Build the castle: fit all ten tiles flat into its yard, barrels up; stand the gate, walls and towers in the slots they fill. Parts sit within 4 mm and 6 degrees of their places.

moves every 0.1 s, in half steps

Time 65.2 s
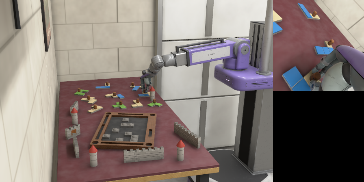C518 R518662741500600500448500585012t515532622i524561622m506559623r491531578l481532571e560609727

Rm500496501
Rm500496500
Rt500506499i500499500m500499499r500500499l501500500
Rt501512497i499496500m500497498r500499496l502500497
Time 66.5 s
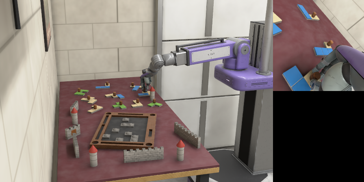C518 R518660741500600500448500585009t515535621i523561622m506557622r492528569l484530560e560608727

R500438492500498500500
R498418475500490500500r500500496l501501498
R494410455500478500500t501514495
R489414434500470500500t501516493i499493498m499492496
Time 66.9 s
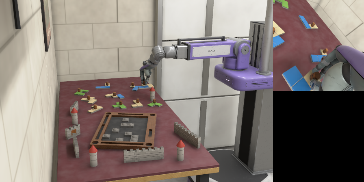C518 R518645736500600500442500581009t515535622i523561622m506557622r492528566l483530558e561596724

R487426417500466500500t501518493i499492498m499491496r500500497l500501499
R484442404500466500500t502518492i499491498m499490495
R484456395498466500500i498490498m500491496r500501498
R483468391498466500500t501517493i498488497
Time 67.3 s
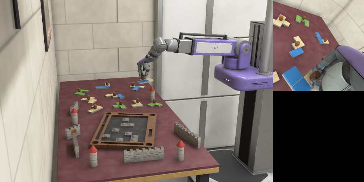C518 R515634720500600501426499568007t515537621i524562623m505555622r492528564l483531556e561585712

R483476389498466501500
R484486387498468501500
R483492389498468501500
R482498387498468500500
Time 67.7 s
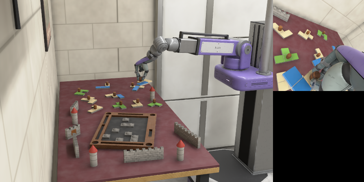C518 R511629694500600501412499547007t515537621i524562623m506555622r492529564l483531556e559582697

R482502387498468500500
R482508385498468500500
R484512387498468501500
R483518389498468501500
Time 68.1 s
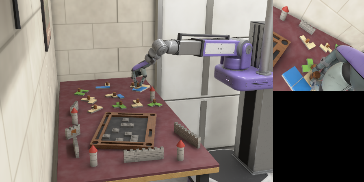C518 R507631671500600501403500526007t515537621i524562623m506555622r492529564l483531556e555583681

R483520389498468500500
R481524391498468500500
R483530391498468501500
R484536393498466501500
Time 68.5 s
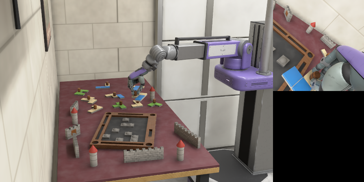C518 R503636648500600501400500504007t515537621i524562623m506555622r492529564l483531556e551587666

R484540395498464501500
R484548404498464500500
R487554415498464500500t500517493m500493497r499500499
R492556440498472501500
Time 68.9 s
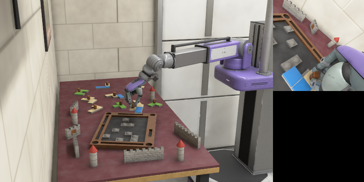C518 R500645628500600501402500479007t515537621i524562623m506555622r492529564l483531556e545595654

R494554464498482501500
R497544485
R500532498
R501516502t500514494i498490497m500494497
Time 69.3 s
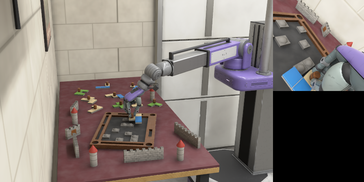C518 R499654622499600501404500471007t515537621i524562623m506555622r492529564l483531556e544603651

Rt500511496i498491498m500496498
hold
R501496502
hold
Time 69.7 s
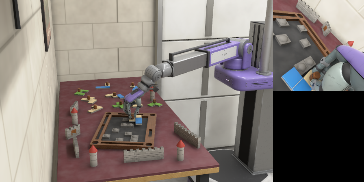C518 R499656623499600500404500471007t515536621i524561623m506556622r492529564l483531556e544604651

hold
hold
R501496502
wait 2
R501496502496512499500
R500498500494524499500
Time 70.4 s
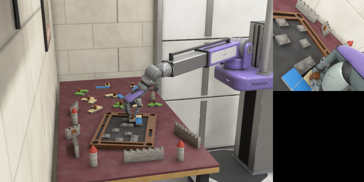C518 R499655623500600499404500474007t514536621i524561623m506555622r492529564l483531556e544604651

R500502500496520499500
R502506500
R501508502
R500508502t501512496m500497499
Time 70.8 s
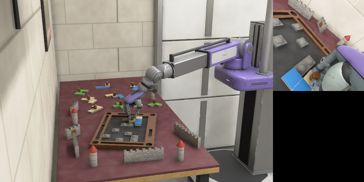C518 R499657622500600498402500482007t514536621i524561623m506555622r492529564l483531556e545605649

R496508499
R493506496
R497504497
R500502500
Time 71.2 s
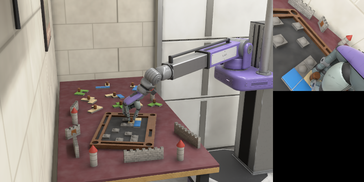C518 R498659621500600498402500482008t514535622i524560622m506555622r492529564l483531556e543607648

Rt502514495
R501500502
Rt502516493i498491497m500496498
Rt503518493i498490497m500495498
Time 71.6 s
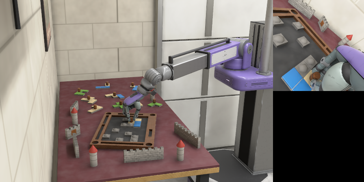C518 R498659622500600498402500482007t514536622i524561623m506555622r492529564l483531556e543608649

Rt502513495i498492498m500497499
Rt502514494i498490497
Rt502516494i498489497m500495498
Rt501508497i499494499m500497499
Rt501500500i501500500m500500499r500500501
R501496502t500499500i500501500m500501500r500499500
Ri500501500m500501500r500500499
Rt500499500i499502500m500502500r500500499
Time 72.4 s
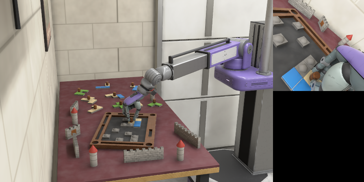C518 R498659622500600498402500482011t515534622i524563623m505557622r492528564l483531556e544607649

Ri500503500
Rt500495499i500506499m500506500r500500501l500500501
Rt500493500i500507500m500512501r500500504l500500502
Rt500494500m501513500r499502509l500500505
Ri500502500m501507500l500500508
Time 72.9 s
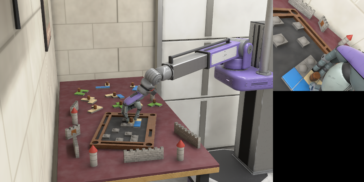C518 R498659622500600498402500482026t514528622i524570623m506567623r492529568l483531558e544607649

Ri500499500m501501500r499502508l500500510
Ri500498500r500501505l499501509
R501490502t501498500i500499500m500500501r500501503
R501476502m500501500r500501502
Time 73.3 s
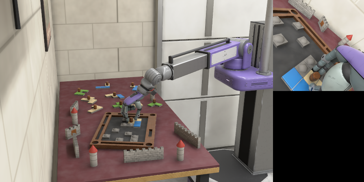C518 R498659622500600498402500482027t514527622i524569623m506569623r491531577l482531568e544607649

R500464510i500501500l500501502
R494454527500504502500
R487456554500508502500
R480464584500512500500
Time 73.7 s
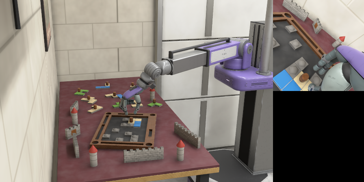C518 R497652625499600498401499484029t515525622i524570623m506570623r491532578l482532570e543601653

R475474605500514498500
R472480610500514500500
R472486610500514500500
R471488612502512500500
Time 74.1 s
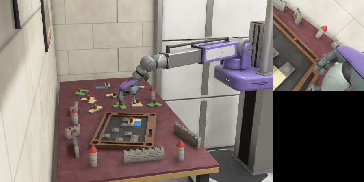C518 R491647648500600497400499494029t515525622i524570623m506570623r491532578l482532570e540597670

R471490612502510500500
R471490612502510500500
R473490613500512500500
R474492611500512500500
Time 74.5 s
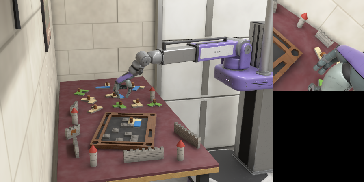C518 R486646668499600498400499501029t515525622i524570623m506570623r491532578l482532570e536596688

R474492611502510500500
R471494612502510500500
R471494612502510500500
R472494610502510500500
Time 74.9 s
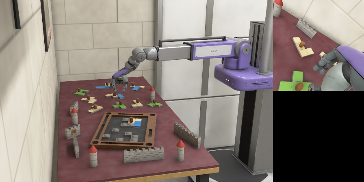C518 R479645693499600498400500509029t515525622i524570623m506570623r491532578l482532570e531595705

R472494610502510500500
R474496611500510500500
R474498611500510500500
R474498611502510500500
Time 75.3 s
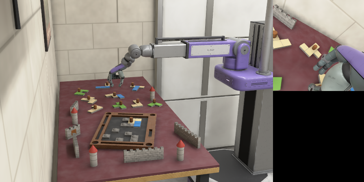C518 R473644716500600498401500516029t515525622i524570623m506570623r491532578l482532570e526595722

R472498610502512500500
R471500612502512500500
R472500610500510500500
R474502611500510500500
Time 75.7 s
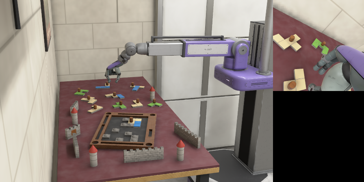C518 R468645736500600499403500523029t515525622i524570623m506570623r491532578l482532570e521595739

R474502611502510500500
R472502609502512500500
R472504609502512500500
R472506609502512500500
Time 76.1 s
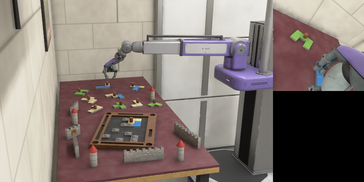C518 R462646761500600499405500531029t515525622i524570623m506570623r491532578l482532570e514596756

R475510605502514500500
R478512593502514500500
R482514576502512500500
R487518556500508500500
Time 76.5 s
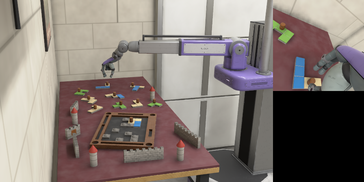C518 R457648780500600500408500539029t515525622i524570623m506570623r491532578l482532570e509598770

R494516534
R499508514502502500500
hold
R502496500
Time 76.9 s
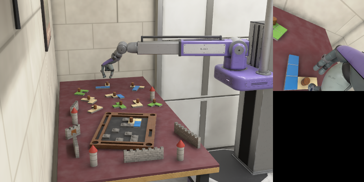C518 R455651784500600500409500541029t515525622i524570623m506570623r491532578l482532570e507600773

hold
R502500500
R500520498
R500540498
R500546500
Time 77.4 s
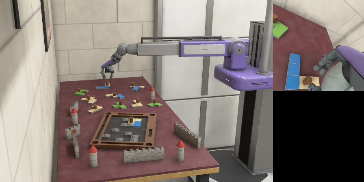C518 R455655784500600500409500541029t515525622i524570623m506570623r491532578l482532570e507604773

R502540500t500501500i500498500m500499500
R502526500t500504500i500495500m500496500
R502518500
R502508500t500504500i500495500m500496500
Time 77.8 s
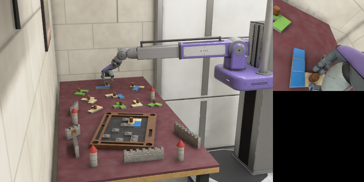C518 R455662784500600500409500541023t515528622i524566623m506567623r491532578l482532570e507609773

R502502500t500504500i500495499m500496500
Ri500495499m500496500
R502498500t500503500i500496499m500496500
Rt500504500m500495500
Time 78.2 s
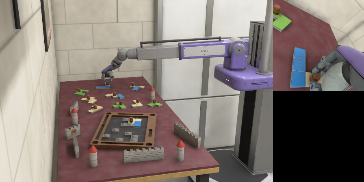C518 R455662784500600500409500541015t515532622i524561622m506562623r491532578l482532570e507610773

Ri500499500
Rt500499500i500504501m500495500
Rm500495500
Rt500508498i499500500m500497499r500499498l501500500
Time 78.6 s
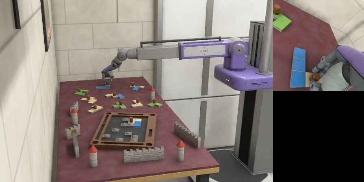C518 R455662784500600500409500541014t515531622i524563623m507558623r491532578l482532570e507610773

Rt501516495i499494499m499496498r500499496l501499496
Rt501513496i499496499m499498498l502499496
R502500499t500509497i500496499m499494497r500499496l502499496
Rt500510497i499494499m500493497r500499496l502500496
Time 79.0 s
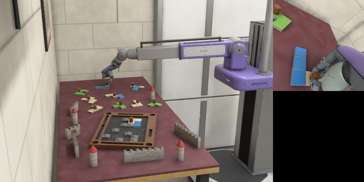C518 R455662784500600500409500541010t516536621i523562623m506558623r491531575l483531566e507610773

Rt500512496i499493499m500492497r500499496l501499496
Rt500513495i499493498r500499496l501499496
Rt501514494i499492498m500492496r500499496l500499496
Rt500513495i499493498r500499496
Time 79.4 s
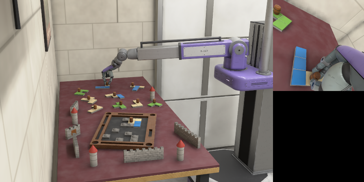C518 R455662784500600500409500541009t516536621i524561623m506557623r491529570l484530560e507610773

R502494500r500499496l500500498
R502484500m499493497r500499496l500501498
R504472491500496502500
R510466476500490502500r500500496l500501499
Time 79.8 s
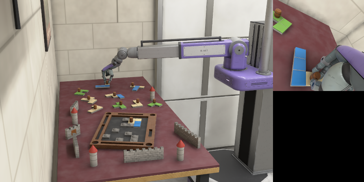C518 R455660783500600500408500540009t515536621i524561622m506558622r492528567l483531558e508608773

R520464451500482502500
R530466427501474502500
R536470408501468502500r500500497
R539474398501466502500t501514495m500492497
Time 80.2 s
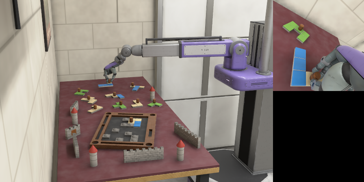C518 R461653767498600501402498522009t515536621i523561622m505558623r492528565l483531557e515603765

R539478396501468502500t501516494i499492498m500491496
R541480395501470502500t501518493i499491498
R541482395500472502500t501519492i498490497m500490495
R539484394500474502500
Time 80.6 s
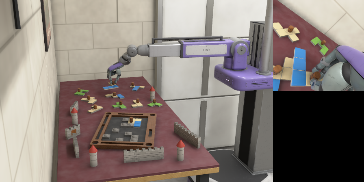C518 R469649745496600502400496501008t515536621i524561623m506557623r492528565l483531557e523600751

R539484396500474502500t501518492
R539486396499474504500
R541486397497474503500
R541488395498474501500
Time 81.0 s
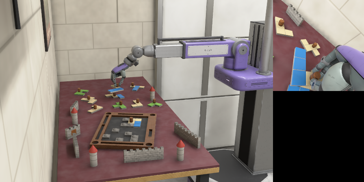C518 R477647724493600501402493483008t515536621i523562622m506557623r492528565l483531557e531598737

R539488396500476502500
R539490394500476502500
R539490396498476501500
R539492396498474501500
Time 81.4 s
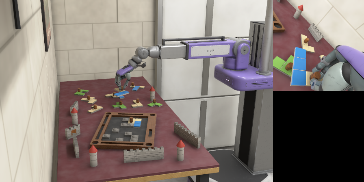C518 R485645702492600500406492466008t515536621i523562622m506557623r492528565l483531557e537597723

R539492396497474503500
R539492394497474503500
R541494397500474502500
R541496397500474502500
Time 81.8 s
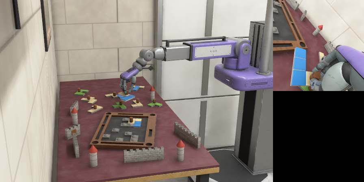C518 R493644680490599499414490450008t515536621i523562622m506557623r492528564l483531557e543597710

R539498396498474501500
R539498396498472501500
R539500396497470503500
R539504398497470503500
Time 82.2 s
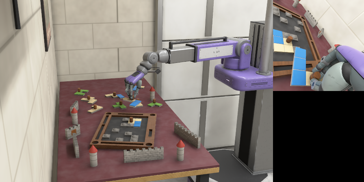C518 R500644658488599496426488434008t515536621i523562622m506557623r492528564l483531557e546597695

R538508400495468503500
R537514406495466503500
R531520423496470501500
R522528443498476501500
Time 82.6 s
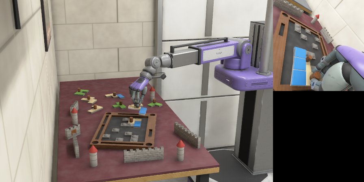C518 R507648640488599492442486420008t515536621i523562622m506557623r492528564l483531557e548601683

R512532468498486501500
R507530487
R502518500t500514495i499491498m500491496l501500500
Rt500511496i499493499m500493497
